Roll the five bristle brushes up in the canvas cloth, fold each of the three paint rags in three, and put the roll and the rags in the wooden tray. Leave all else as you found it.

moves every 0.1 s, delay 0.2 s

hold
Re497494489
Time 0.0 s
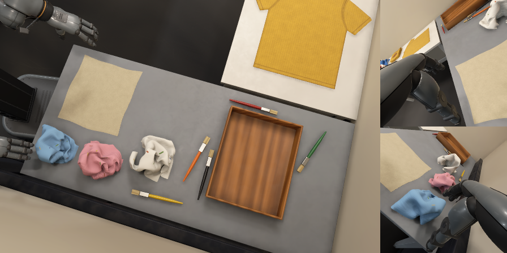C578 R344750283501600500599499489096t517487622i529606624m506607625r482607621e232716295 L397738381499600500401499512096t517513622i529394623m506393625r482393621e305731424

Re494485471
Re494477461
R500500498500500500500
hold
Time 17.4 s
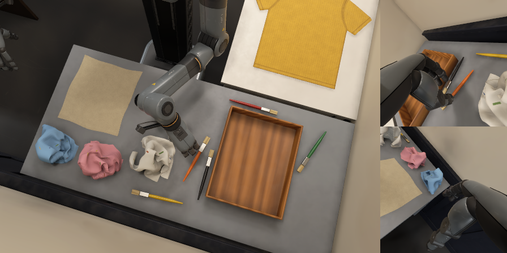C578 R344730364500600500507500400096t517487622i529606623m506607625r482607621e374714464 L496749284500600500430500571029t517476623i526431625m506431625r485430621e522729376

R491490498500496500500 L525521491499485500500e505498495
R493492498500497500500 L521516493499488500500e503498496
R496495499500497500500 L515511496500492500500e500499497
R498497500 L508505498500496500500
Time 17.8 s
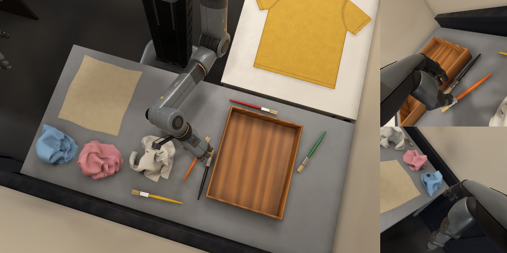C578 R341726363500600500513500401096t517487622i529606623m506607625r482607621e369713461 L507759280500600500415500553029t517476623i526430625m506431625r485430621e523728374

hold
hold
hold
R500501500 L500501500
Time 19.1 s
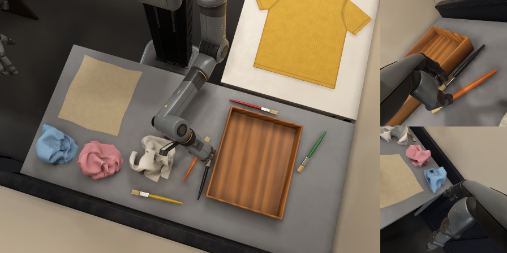C578 R340738362500600500515500401096t517487622i529606623m506607625r482607621e368724460 L510774279500600500413500549029t517476623i526430625m506431625r485430621e523740374

hold
hold
hold
L500505500
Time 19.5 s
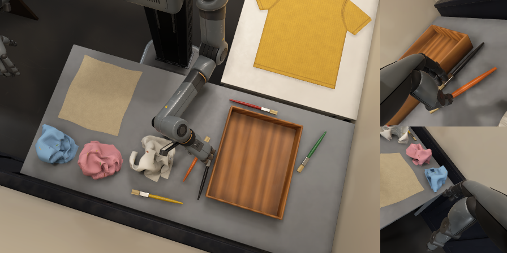C578 R340740362500600500515500401096t517487622i529606623m506607625r482607621e368728459 L510776280500600500413500549029t517476623i526430625m506431625r485430621e523743374

L500510501
L501515502
L501519502500499499500
L500518501
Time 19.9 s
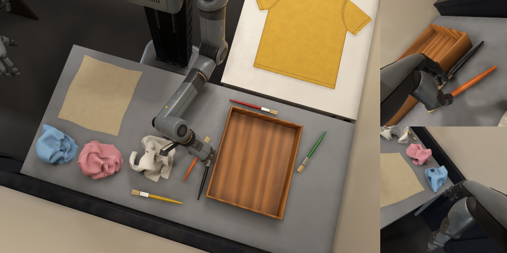C578 R340740362500600500515500401096t517487622i529606623m506607625r482607621e368728459 L510777280500600500413500549029t517476623i526430625m506431625r485430621e523743374

L500514501
L500509500
L500505500
hold
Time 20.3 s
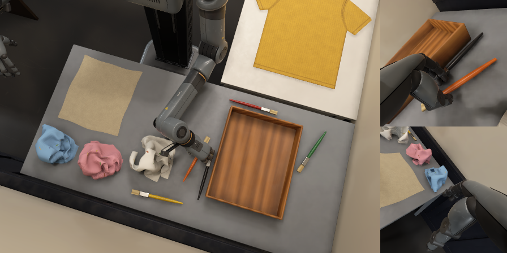C578 R340740362500600500515500401096t517487622i529606623m506607625r482607621e368728459 L510785280501600500412501548029t517476623i526430625m506431625r485430621e522744376

hold
hold
Lt500496500i500505500m500505500r500505500
hold
Lt500496500i499505500m500505500r500505500
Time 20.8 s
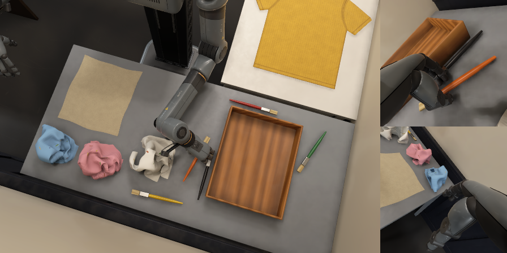C578 R340740362500600500515500401096t517487622i529606623m506607625r482607621e368728459 L510787280501600500412501548029t517476623i526430625m506431625r485430621e522744376

Lt500497500i499505500m500505500r500505500
Lt500497500i499505500m500505500r500505500
Lt500497500i499506500m500505500r500505500
Lt500496500i499506500m500505500r500505500
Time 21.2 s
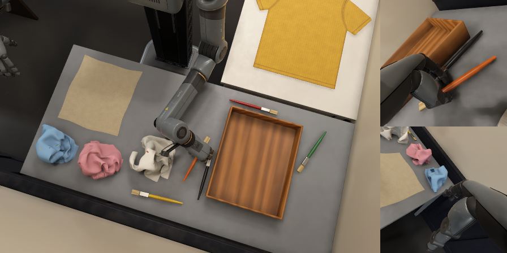C578 R340740362500600500515500401096t517487622i529606623m506607625r482607621e368728459 L510787280501600500412501548018t517472623i525437625m506438625r486437621e522744376

Lt500496500i499506500m500505500r500505500
Lt500496501i499506500m500506500r500506500
Lt500501500i500501499m500506499r501506500
Lt500495498i500504498m500500499r500502499
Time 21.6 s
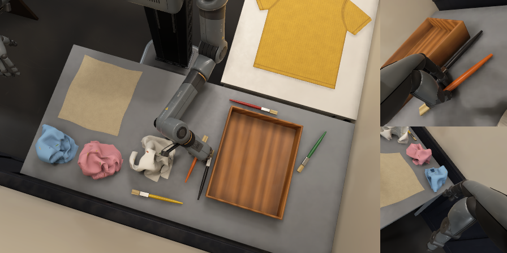C578 R340740362500600500515500401096t517487622i529606623m506607625r482607621e368728459 L510787280501600500412501548009t517469624i524443625m506444625r487443621e522744376

Lt501488496i500506497m500499499r500502499
Lt501484495i499508497m500499499
Lt501491498i500505499r500501500
Lt500494499i500504499
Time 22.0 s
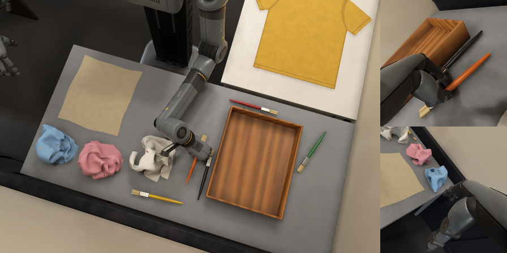C578 R340740362500600500515500401096t517487622i529606623m506607625r482607621e368728459 L510786280501600500412501548007t517468623i524445625m506445624r487446621e522744376

hold
Lr500502499
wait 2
L500499500
L500496500
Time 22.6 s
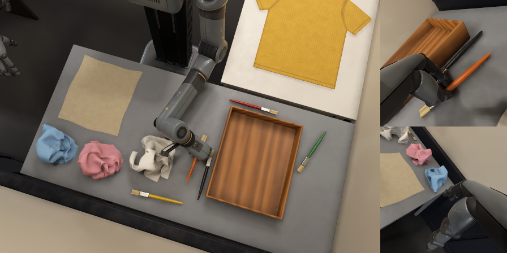C578 R340740362500600500515500401096t517487622i529606623m506607625r482607621e368728460 L510786280501600500412501548006t517468624i524445625m506446624r487446621e522744376

L501492500t501493498i500505498m500501500r499500500
L500486501r500501500
L499478504i500503499m500502500
L499474506t500497499
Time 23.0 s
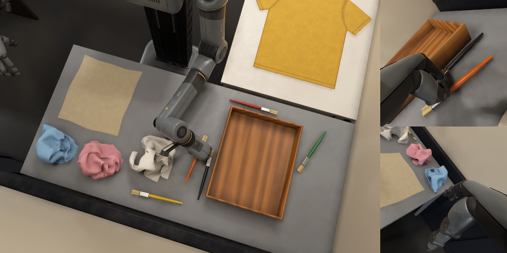C578 R340740362500600500515500401096t517487622i529606623m506607625r482607621e368728460 L510784281501600500412501548000t517462622i524449623m506446624r487447621e522744376

L500477506t499500502i500500501m500502501r500501500e504500499
L500483505
L500492502t500499501
Lt500498500
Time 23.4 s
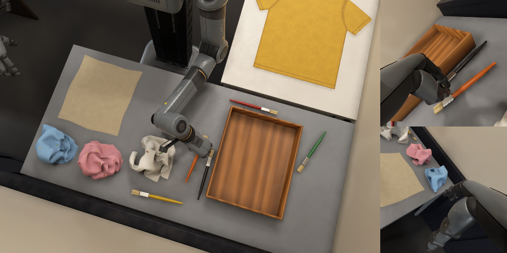C578 R340740362500600500515500401096t517487622i529606623m506607625r482607621e368728459 L510774283501600500412501548000t517462623i524448624m506448624r487448621e523744376

Lt501494498i500503499m500502499
Lt501489497i499506498m500503499
Lt501489496i499507497m500503498
Lt501496499i500503499m500501500
L501501501t501500499i500499500m500497500r500497501
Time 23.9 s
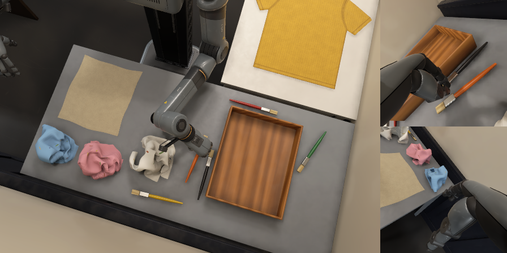C578 R340740362500600500515500401096t517487622i529606623m506607625r482607621e368728459 L510772283501600500412501548000t517459623i524449625m506450624r487448621e523744376

L501502502500499500500t501509501i501491501m500490501r499490501
L502503503500498500500t500515500i501484500m500487500r498483501
L503504505500497500500t500515500i502484500m500484500r499487500
L504505506500497500500t500510500r499491499
L504505505500497500500
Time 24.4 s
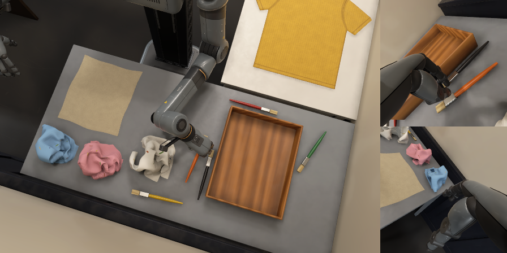C578 R340740362500600500515500401096t517487622i529606623m506607625r482607621e368728459 L511773284501600500412501547009t517466624i525441625m506441625r486439622e523744376

L504505505500497501500
L504506505500497501500
L503507504500497500500
L503509504500497500500
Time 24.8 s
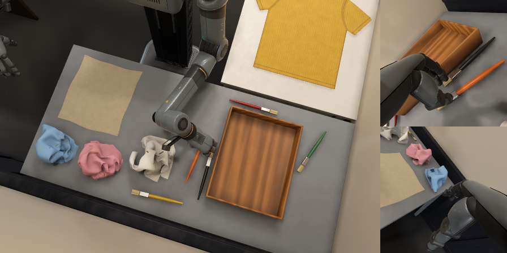C578 R340740362500600500515500401096t517487622i529606623m506607625r482607621e368728459 L512775286500600500410500543029t517476623i526430625m506431624r485430621e523745379

L502512503
L501514501
L500514500
L500513500
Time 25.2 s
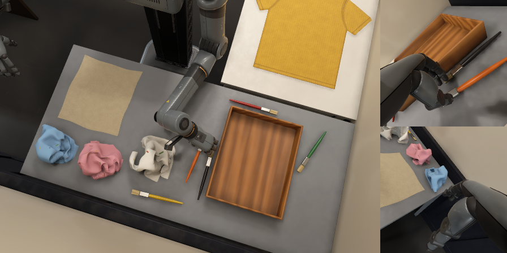C578 R340740362500600500515500401096t517487622i529606623m506607625r482607621e368728459 L513779288500600500408500539029t517476624i526430625m506430624r485430621e523745381

L500512500
L500510500
L500508500
L500506500
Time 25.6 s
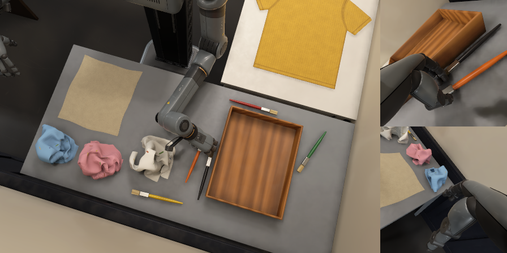C578 R340740362500600500515500401096t517487622i529606623m506607625r482607621e368728459 L513785288500600500408500539029t517476624i526430625m506430624r485430621e523745381

hold
hold
hold
Lt500496500i500505500m500504500r500504500
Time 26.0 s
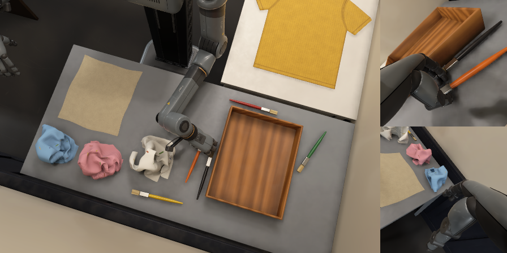C578 R340740363500600500515500401096t517487622i529606623m506607625r482607621e368728459 L513787288500600500408500539029t517476623i526430625m506430624r485430621e523745382

L500501500t500495500
Li499505500m500505500r500504500
L501501500t500495500i499506500m500505500r500505500
Lt500495500i499505500m500505500
Lt500495500i499506500m500505500r500505500
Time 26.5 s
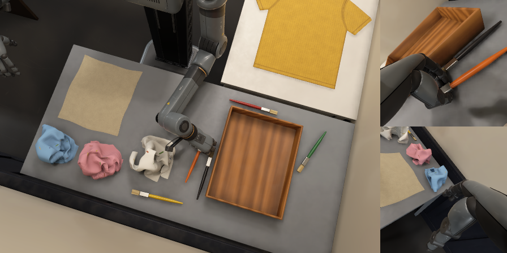C578 R340740362500600500515500401096t517487622i529606623m506607625r482607621e368728459 L513787288500600500408500539021t516473624i525435625m506435624r486434621e523746382

Lt500499500i500501500m500502500r500505500
Lt501494498i500504498r501506500
Lt501488497i500506498m500501499r500504500
Lt501484495i499508497m500502498r500501499
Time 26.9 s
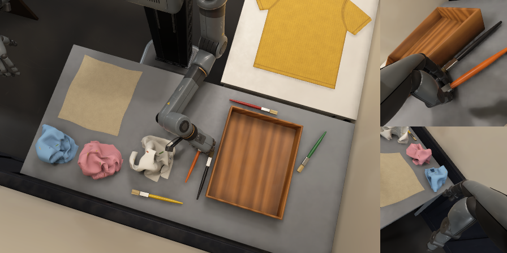C578 R340740362500600500515500401096t517487622i529606623m506607625r482607621e368728459 L513787288500600500408500539018t516473624i525439625m506439625r486440621e523746382

Lt501485496r500502499
Lt501485496m500503499
Li499509497r500501500
Lr500502499
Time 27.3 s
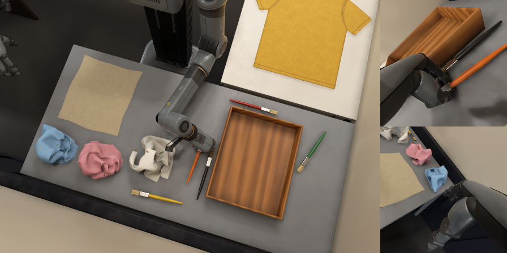C578 R340740362500600500515500401096t517487622i529606623m506607625r482607621e368728459 L513787288500600500408500539016t517471623i525439625m506439624r486441621e523746382

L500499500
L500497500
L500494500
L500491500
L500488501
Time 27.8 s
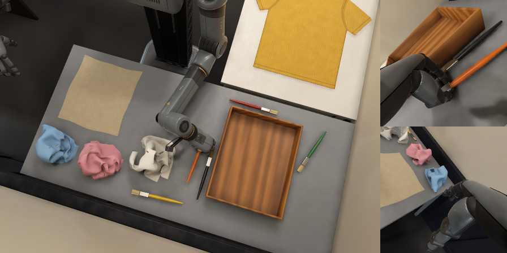C578 R340740362500600500515500401096t517487622i529606623m506607625r482607621e368728459 L513787288500600500408500539015t517471624i525439625m506439624r486441621e523746382

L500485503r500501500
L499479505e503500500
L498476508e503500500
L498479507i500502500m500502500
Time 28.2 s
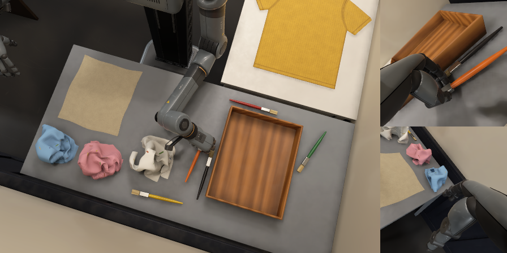C578 R340740362500600500515500401096t517487622i529606623m506607625r482607621e368728459 L513782288500600500408500539012t516468623i525441624m506439624r486442620e523746382

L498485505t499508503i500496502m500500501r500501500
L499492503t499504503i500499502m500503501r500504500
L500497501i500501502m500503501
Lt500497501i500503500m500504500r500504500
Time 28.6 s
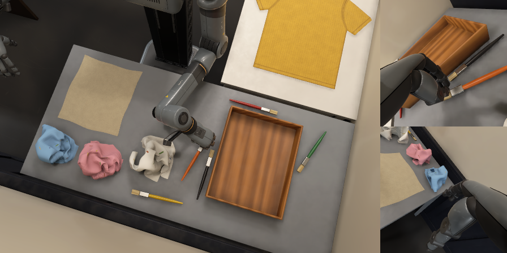C578 R340740362500600500515500401096t517487622i529606623m506607625r482607621e368728459 L513774291500600500408500539000t517459621i524446623m506442624r486442620e523746382

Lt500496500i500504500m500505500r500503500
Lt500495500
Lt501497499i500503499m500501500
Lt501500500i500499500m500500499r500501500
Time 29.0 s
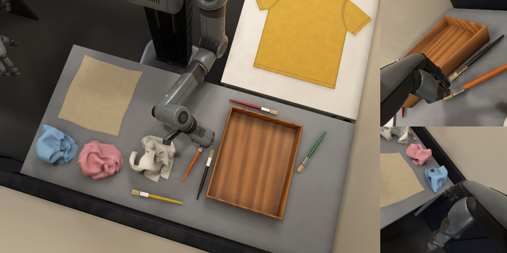C578 R340740362500600500515500401096t517487622i529606623m506607625r482607621e368728459 L512772291500600500408500539000t517461624i524447625m506446625r487447621e523746382

Lt500513502i501486503m500506491r500505497
Lt500525503i503470504m500513474r501515482
Lt500542500i504456500m500509460r501516461
Lt500538497m500502465r500506454
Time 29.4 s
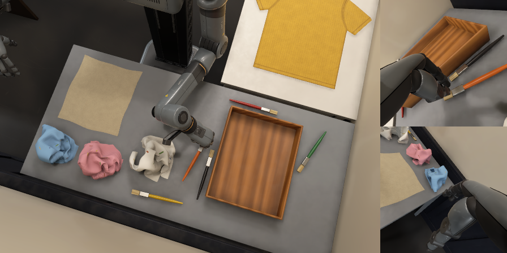C578 R340740362500600500515500401096t517487622i529606623m506607625r482607621e368728459 L512772291500600500408500539000t517463624i524444626m506450622r487449620e523746382

Lt500528495i502480496m500496478r499498469
Lt500514497i501488497
Lt500507498r500498497
Lm500499499r500498497
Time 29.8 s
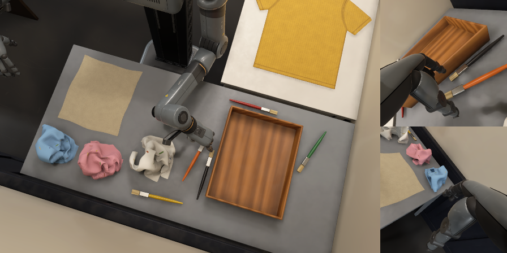C578 R340740362500600500515500401096t517487622i529606623m506607625r482607621e368728459 L512772291500600500408500539055t517503624i528404627m506459581r487464575e523746382

hold
hold
hold
hold
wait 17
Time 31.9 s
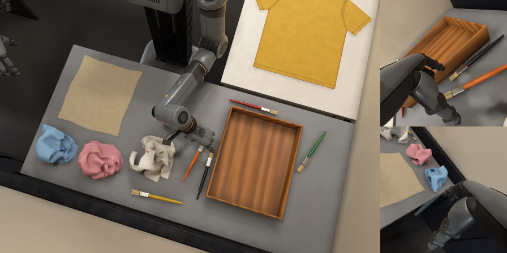C578 R340740362500600500515500401096t517487622i529606623m506607625r482607621e368728459 L512772291500600500408500539070t517513622i529397624m506456575r487460567e523746382

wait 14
L500500499t500491502i500502501
L500501498500501500500t500485502i499507501
L500502497t500483498i499511500
L499502496500501500500t500487493i499511499
L499502495500501500500t500488486i499510494
L500503495500502500500t500489487i499511487
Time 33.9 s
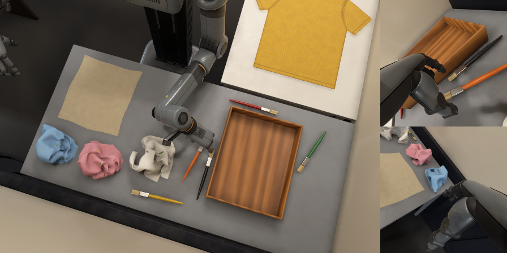C578 R340740362500600500515500401096t517487622i529606623m506607625r482607621e368728459 L512773290500600500408500540048t517496622i528407625m506456575r487460567e523745381

L500503495500502500500t500489491i499511485
L499502495500502500500t500490496i499510490
L499502495t500494499i499511496
L499503495500501500500t500496500i499510499
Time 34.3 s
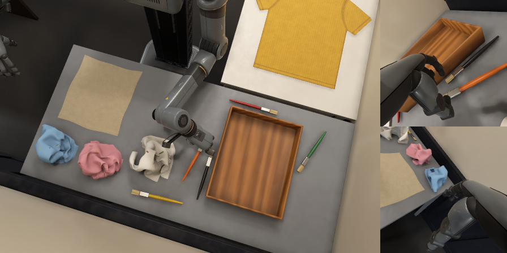C578 R340740362500600500515500401096t517487622i529606623m506607625r482607621e368728459 L512774288500600500409500542029t517484609i527420613m506456575r487460567e523745380

L500503495500502500500i499505500
L500503495i500503500
L499502495500501500500
L499502495500502500500t500498500
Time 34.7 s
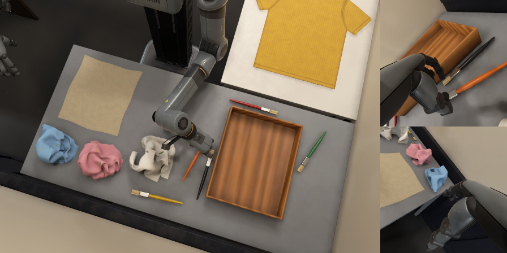C578 R340740362500600500515500401096t517487622i529606623m506607625r482607621e368728459 L512775286500600500411500545016t517477608i526432609m506456575r487460567e523745379

L499502495t500500499i500502499
L499503495499501500500t501497499i500504499m500500498r500500498
L499503495499502500500t500501500i500501500m500500499r500500499
L500503496t500497499i500502499
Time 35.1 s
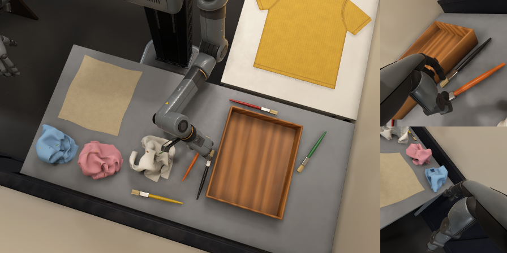C578 R340740362500600500515500401096t517487622i529606623m506607625r482607621e368728459 L511776284500600500412500547014t517475607i526434608m506456575r487460567e523744377

L500503498t500499501i500498501m500500501r500500501
L500504499
L500505499
L500505500t500501500
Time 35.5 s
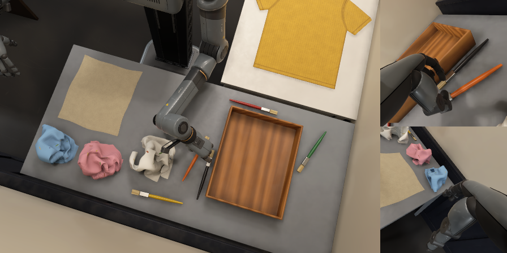C578 R340740362500600500515500401096t517487622i529606623m506607625r482607621e368728459 L511778282500600500412500548011t517473607i526435609m506456574r487460566e523744376

L500504500
L500505500
L500505500
L500505501
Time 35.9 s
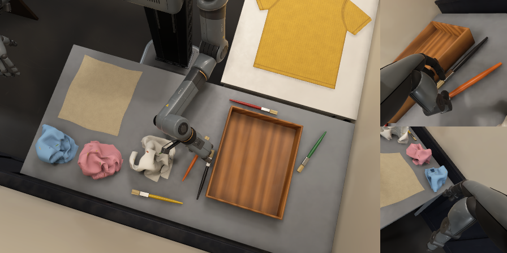C578 R340740362500600500515500401096t517487622i529606623m506607625r482607621e368728459 L511780282500600500412500548013t517474608i526434609m506456575r487460566e523744377

L500504500
L500504500
L500503500
L500502500
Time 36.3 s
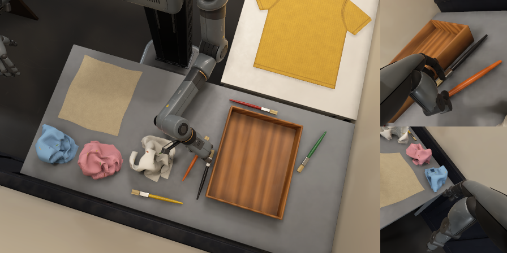C578 R340740362500600500515500401096t517487622i529606623m506607625r482607621e368728459 L511782282500600500412500548013t517474608i526434609m506456575r487460566e523744377

L500501500
hold
hold
L500504500
L500508500
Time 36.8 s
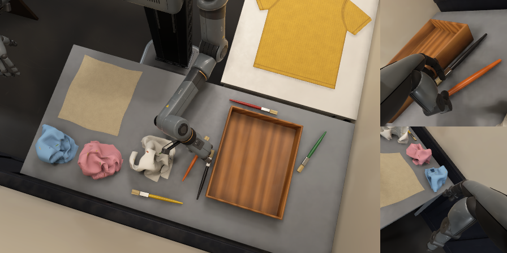C578 R340740362500600500515500401096t517487622i529606623m506607625r482607621e368728459 L511783282500600500412500548013t517474608i526434609m506456575r487460566e523744377

L499513501
L499516501
L500514500
L500511500
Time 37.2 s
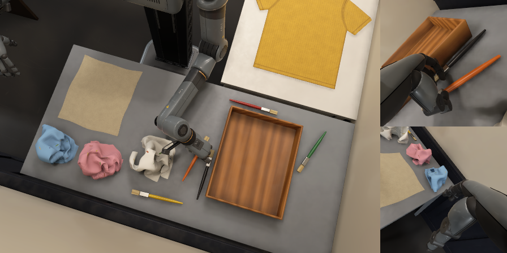C578 R340740362500600500515500401096t517487622i529606623m506607625r482607621e368728459 L511787282500600500412500548013t517474608i526434609m506456575r487460566e523745378

L500507500
L500505500
hold
hold
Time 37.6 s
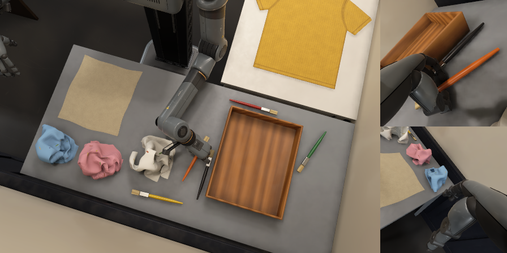C578 R340740362500600500515500401096t517487622i529606623m506607625r482607621e368728459 L511791282500600500412500548013t517474608i526434609m506456575r487460566e522745378

L501502500
hold
Li500499500
hold
hold
Lt500495500i500505500
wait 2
L500502500i500505500
